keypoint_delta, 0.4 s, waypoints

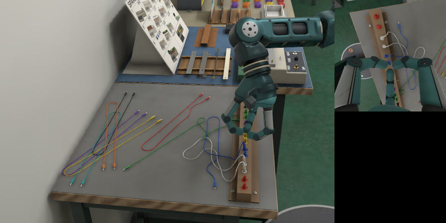R 153 592 796, -22 97 -14, -63 -3 78, 12, tips 0 -15 135, 12 7 135, -12 7 135. Base. Camera 677, -3 54 84, 100 6 0

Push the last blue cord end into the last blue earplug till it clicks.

R491505491493499499464479454t500500502i501500502m499500501 B500500500
